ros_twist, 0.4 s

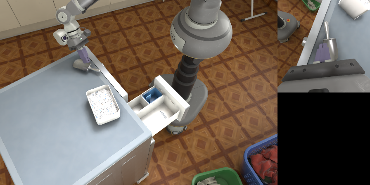R 655 -12 149, -11 55 -83, 68 65 34, 1. Camera 719 739 1021, -22 -47 -85, -92 39 2

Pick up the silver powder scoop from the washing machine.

twist: {linear: {x: 0.000, y: 0.000, z: -0.001}, angular: {x: 0.01, y: -0.01, z: 0.00}}
gripper: {position: 0.022}
